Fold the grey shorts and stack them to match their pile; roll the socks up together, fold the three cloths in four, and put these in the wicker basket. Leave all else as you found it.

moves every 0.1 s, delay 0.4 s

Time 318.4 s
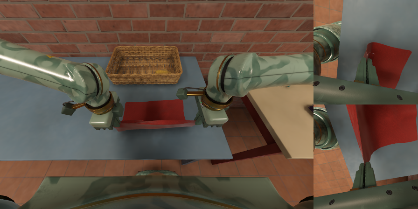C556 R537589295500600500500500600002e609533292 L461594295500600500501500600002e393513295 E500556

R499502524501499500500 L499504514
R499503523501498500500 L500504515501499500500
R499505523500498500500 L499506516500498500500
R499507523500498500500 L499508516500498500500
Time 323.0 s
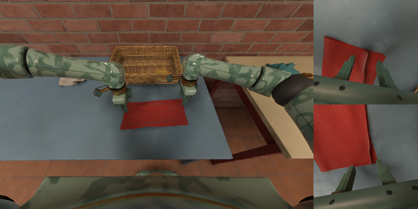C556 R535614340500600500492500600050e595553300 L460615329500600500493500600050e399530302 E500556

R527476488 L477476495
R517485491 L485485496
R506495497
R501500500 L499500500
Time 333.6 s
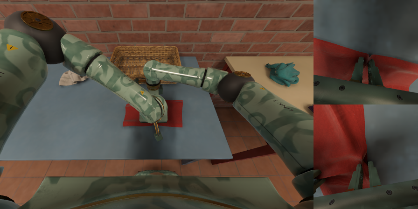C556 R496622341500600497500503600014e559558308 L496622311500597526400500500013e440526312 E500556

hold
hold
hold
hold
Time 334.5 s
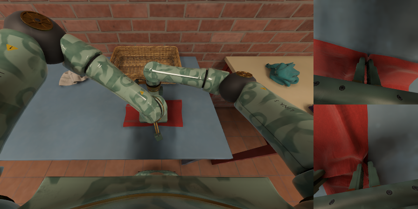C556 R496622339500600496500504600012e560558308 L496622311500597526400500500006e440526312 E500556

R501483502 L500486501
R500483501501501500500 L500486501
R500483501 L500486502
R500483501 L500486501
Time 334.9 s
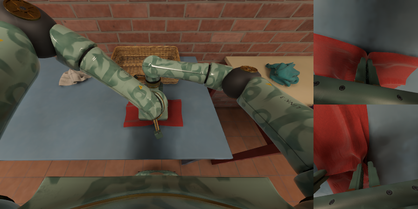C556 R496614339500600498500502600012e561553309 L496616312500597526400500500003e438520311 E500556

R500483501 L500486501
R500484501501500500500 L500486501
R500485501 L500487501
R500490500 L500492500
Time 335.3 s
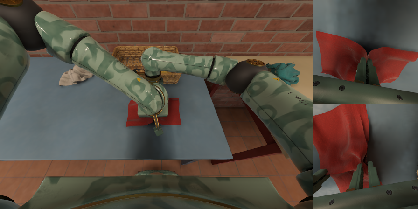C556 R496608340500600499501501600012e561550309 L496610313500597526400500500003e437517311 E500556

hold
hold
hold
hold
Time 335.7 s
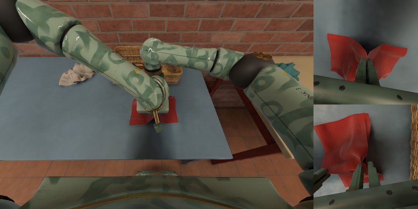C556 R496601340500600500501500600012e562545310 L496605313500597526400500500003e436512309 E500556

hold
hold
hold
R500485501 L500485501
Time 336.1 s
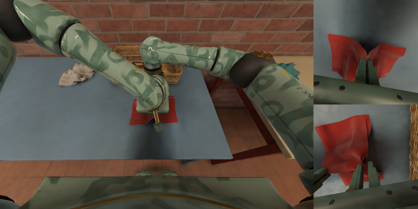C556 R496601340500600500501500600012e562545310 L496605313500597526400500500003e436512309 E500556

R500471503 L500470502
R500466503 L500466502
R500470503 L500470502
R500472504 L500473503
R500475503 L500476504
R500479503 L500479504
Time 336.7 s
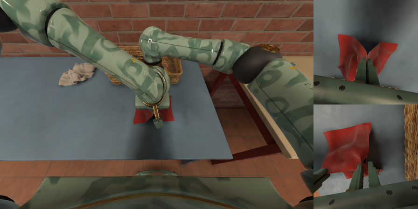C556 R496594341500600500501500600012e562541311 L496597314500597526400500500003e434508308 E500556

R501483503 L500482504500502500500
R503486503500507500500 L499486504500508500500
R505489503500514500500 L497489505500514500500
R507491503500517499500 L494492505500517500500
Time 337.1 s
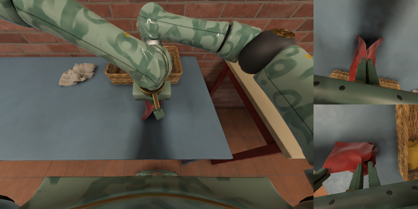C556 R496581343500600500501500600012e561532311 L496584316500597526400500500003e431499304 E500556

R510493502500517499500 L492493505501517500500
R511493502500517500500 L492493505501517500500
R511493501500517500500 L493493506500517500500
R511493500500518500500 L493494506500517500500
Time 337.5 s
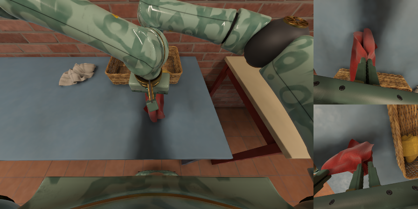C556 R497577344500600500514500599012e561528310 L495580318504597525401500515003e427499303 E500556

R509494500500518500500 L493494507500517500500
R509493500500517499500 L494494508500517500500
R508494499500517499500 L495494508500517500500
R508494499500517500500 L495494508500518500500
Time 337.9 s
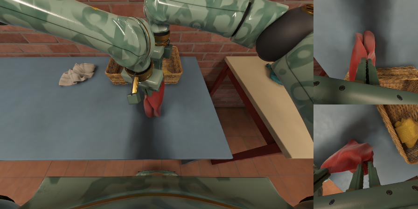C556 R502574345500600500539500592012e564524310 L491577320510597524408500539003e418503303 E500556

R508495498500517500500 L495494508500518500500
R507494498500517500500 L496494509500517500500
R506494498500517500500 L496494509500517500500
R506493497500517500500 L496494509500517500500
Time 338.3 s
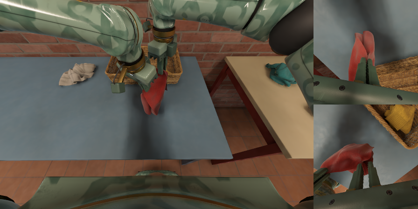C556 R506571345500600500564500576012e569519308 L489574324517597520423500564003e409508302 E500556

R506493496500517499500 L496494510501517499500
R506493496500517499500 L497494510501518499500
R505494496500517500500 L498494510500518500500
R504494496500518500500 L499493511500517500500
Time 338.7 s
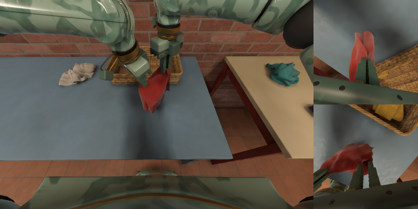C556 R509569344500600500582500557012e571514307 L487572328521597514443500582003e405513302 E500556

R504494496500517500500 L499493511500517500500
R503493495500517500500 L499494510501517500500
R503494495500517500500 L500494510501517500500
R503494495500517499500 L500494511500518500500
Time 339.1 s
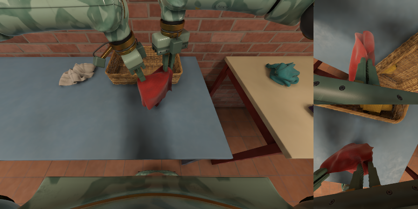C556 R511566342500600500593500537012e573511305 L486569333524597509463500593003e404516303 E500556

R502494495500516500500 L500495511500516500500
R500496497500510500500 L499496507500510500500
hold
hold
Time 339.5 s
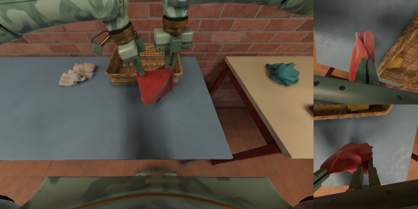C556 R512564341500600500599500512012e574506304 L486567337526597503488500599003e406519304 E500556

R500500499500500500500 L500500499
hold
hold
hold
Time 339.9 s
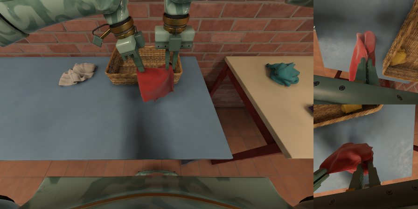C556 R512563340500600500600500500012e574504302 L486566340526597500500500600003e408520305 E500556

hold
hold
hold
hold
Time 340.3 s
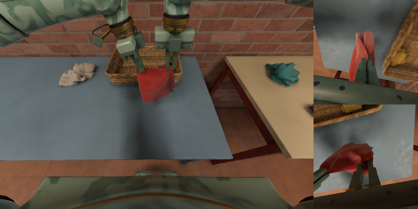C556 R512563340500600500600500500012e574504302 L486566340526597500500500600003e408520305 E500556

hold
hold
hold
hold
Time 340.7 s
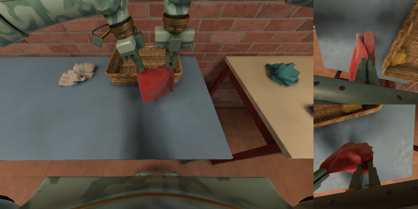C556 R512563340500600500600500500012e574504302 L485566340526597500500500600003e408520305 E500556

hold
hold
hold
hold
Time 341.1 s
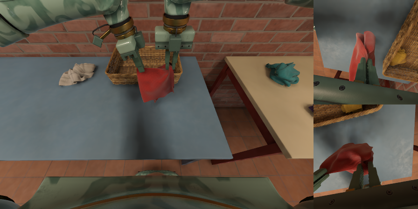C556 R512563340500600500600500500012e574504302 L485566340526597500500500600003e408520305 E500556

R501505514 L500506514
R501512528 L499512528
R501516531 L499516531
R500515526 L499515526
R500514518 L499514518
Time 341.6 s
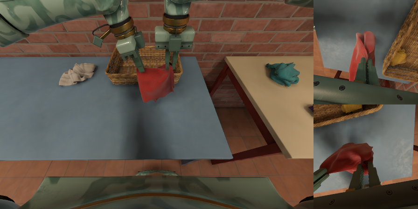C556 R512563340500600500600500500012e574504302 L485566340526597500500500600003e408520305 E500556

R501515511 L500515511
R501516505 L500516505
R500517500 L500517500
R500517496 L500516497
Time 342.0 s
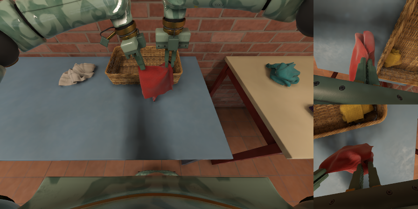C556 R513569351500600499600500500012e569510306 L485572351526597499500501600003e414525308 E500556

R500515495 L500515495
R500513492 L500513492
R500512487 L500512488
R500510481 L500510482
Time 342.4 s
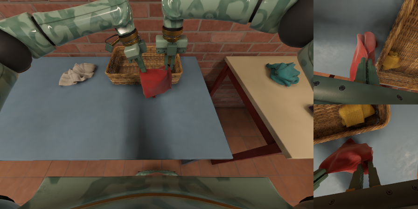C556 R513577354500600500600500500012e568516308 L485580354526597500500500600003e415531309 E500556

R501509477 L500509478
R501509475 L500509476
R500511474 L500509476
R501512476 L500510477
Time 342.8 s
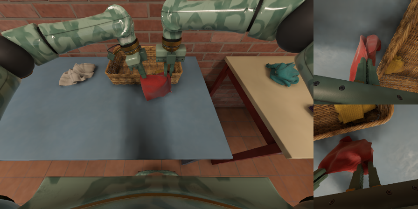C556 R513583350500600500600500500012e571518308 L485586351526597500500500600003e411534308 E500556

R500512477 L500511479
R500513477 L500513479
R501514477 L500514479
R501515477 L500513479
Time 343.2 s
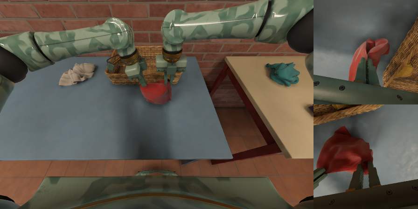C556 R513587341500600501600500500012e575517307 L485590342526597500500500600003e407535307 E500556

R500515478 L500513479
R500514478 L500514479
R500514479 L500514480
R501515480 L500513481
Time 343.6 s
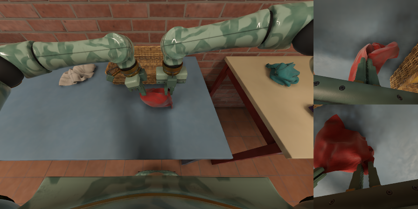C556 R513593331500600500600500500012e578519306 L485596333526597500500500600003e404538305 E500556

R501514480 L501513482
R500514481 L500513483
R500514481 L500513482e498504498
R500514481 L500513483
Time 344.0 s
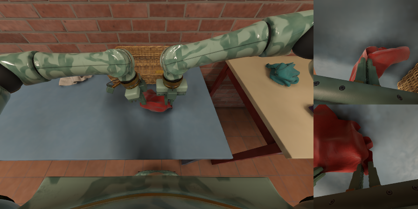C556 R513601321500600500600500500012e579521307 L485602323526597500500500600003e401542303 E500556

R500513483 L500512484
R501513485 L500512485
R500513485 L500512486
R500512486 L500511488
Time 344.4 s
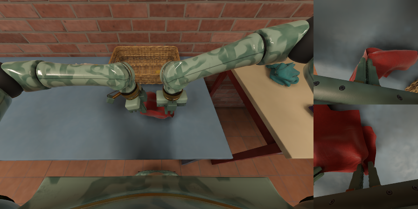C556 R513607313500600500600500500012e579524307 L485609316526597500500500600003e400545302 E500556

R500511488 L500510489
R500510489 L500509490
R500509490 L500509491
R500509491 L500509492
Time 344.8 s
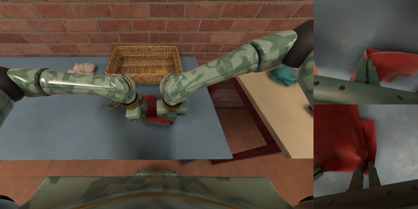C556 R513613307500600500600500500012e578527308 L485613310526597500500500600003e400547302 E500556

R501508493 L500508493
R501505495 L500504496
hold
hold
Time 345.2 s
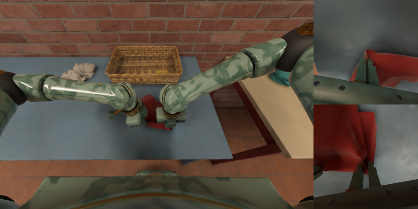C556 R513617303500600500600500500012e577530308 L485618306526597500500500600003e400551301 E500556

hold
R500499500500500500511 L500500500500500500520
hold
hold
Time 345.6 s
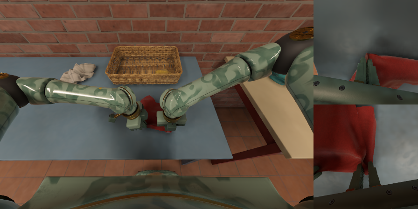C556 R513620301500600500600500500012e576531309 L485620304526597500500500600003e400552301 E500556

hold
R500500500500500500523 L501500499500500500523
hold
hold
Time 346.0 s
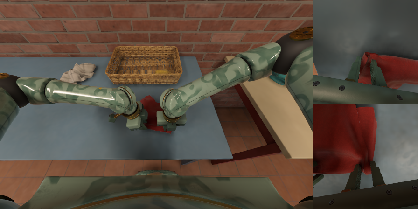C556 R513620301500600500600500500023e576531309 L485620305526597500500500600023e400552301 E500556

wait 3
R500493499 L499493500
R500487499e503494499 L499486500
R500485500 L499483499
R501485500 L498484499
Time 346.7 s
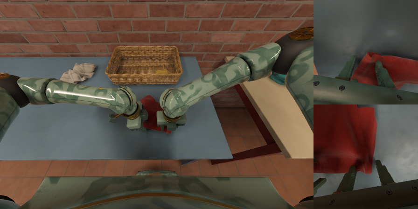C556 R513620301500600500600500500046e576531309 L485620304526597500500500600046e400552301 E500556

R502484501500496500500 L496485500
R505485502500492500500 L493485501
R511485504500491500500 L489485502
R516485506500491500500 L484485503
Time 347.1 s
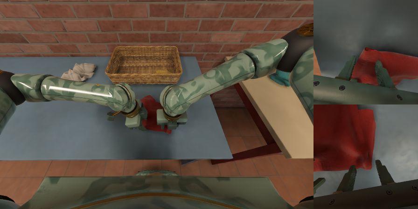C556 R513615301500600500600500500046e578528308 L485614304526597500500500600046e399548301 E500556

R521485509500491500500 L479485503
R525485511500491500500 L475486504
R530485513500491500500 L471486505
R534485514500491500500 L468486506
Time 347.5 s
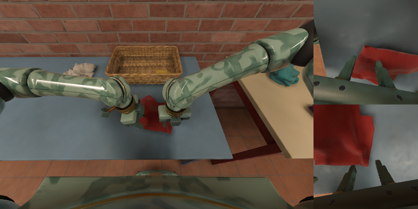C556 R515609302500600500600500509046e581524307 L482609305526597500500500600046e396545300 E500556

R536485515500491499500 L465486507
R536486515500491499500 L465487507
R523492509 L477492504
R508497503
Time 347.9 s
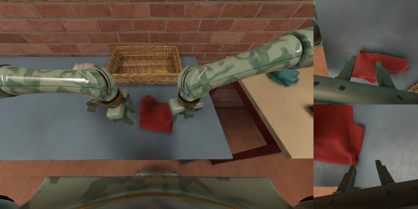C556 R526602307499600500597501523046e594521301 L471603307526596500500500600046e386540293 E500556

hold
hold
L500500499
hold
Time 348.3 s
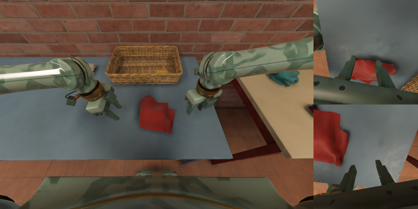C556 R540597312500600500594500534046e606520293 L457597310526596500500500600046e376537283 E500556

R501500501500495500500 L503501501501503500500
R502501502500488500500 L509502503501507501500
R504501502500483500500 L513503505501510502500
R504501502500482501500 L514503506502511502500
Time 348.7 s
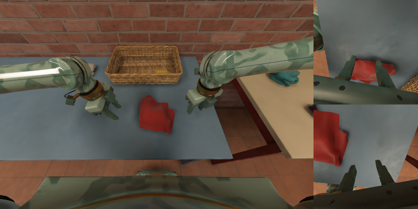C556 R540597312500600500594500533046e606520293 L457598310526597500500500600046e376537283 E500556

R504501502500482501500 L513503505502511501500
R504501502500482500500 L513503505502511501500
R504501502500482500500 L513503505501511501500
R504501502500481500500 L513503505501510501500
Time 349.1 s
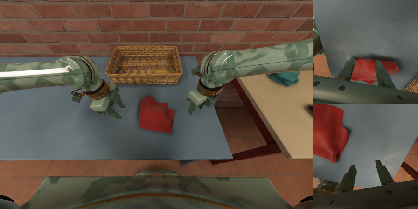C556 R541597313500600500585500553046e608522292 L462599312524597498513499599046e381538289 E500556

R504501502500481500500 L513503505502510501500
R503501502500482500500 L513503506502511501500
R503501502500482500500 L514503506502511501500
R504501502500482500500 L514503505502511502500
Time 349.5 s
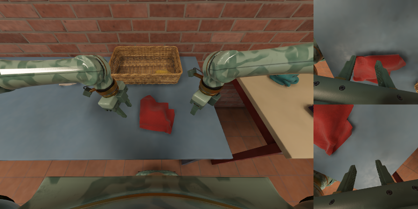C556 R543598314500600500569500572046e609524291 L467600314522597496528497596046e386539293 E500556

R504501502500482500500 L513503505502511502500
R504501502500482500500 L513503505501511501500
R504501502500481500500 L513503506501511501500
R504501502500482501500 L513503506502510501500
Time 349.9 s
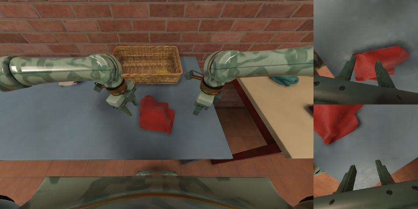C556 R545599315500600500543500590046e611527290 L474602317519598495545496589046e394540299 E500556

R504501502500482501500 L513503505502510501500
R504502501500482500500 L513503505502511501500
R504501502501482500500 L513502506502511501500
R503501502501481500500 L513502506502511501500
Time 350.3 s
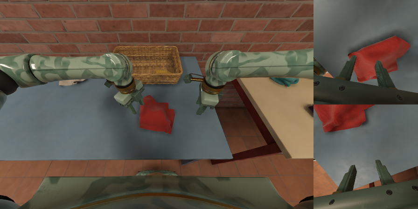C556 R546599316500600500520500598046e612529290 L479603319516599494557495582046e400541303 E500556

R504501502500481500500 L513503505502511501500
R504501502500482500500 L513503505501511501500
R503501502500482500500 L513503506501510501500
R504501502500482500500 L513503506502510502500
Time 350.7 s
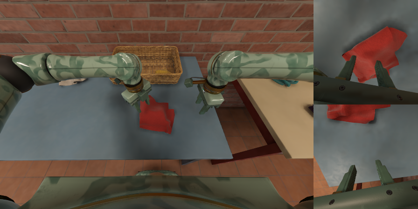C556 R548600317500600500493500600046e613531288 L485605322513599494570494571046e407543306 E500556

R504501502500482500500 L513503506502511502500
R504501502500482500500 L513503505502511501500
R504501502500482500500 L513503505502511501500
R504501502500482501500 L513503506502511501500
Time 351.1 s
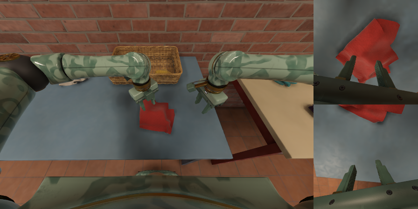C556 R550601318500600500465500594046e614533288 L490606324510599494581495559046e414544308 E500556

R504501502500481501500 L514503506502510501500
R504501502500482500500 L513503506502510501500
R503501502500482500500 L513503506502511501500
R503501502500482500500 L513503505501511501500
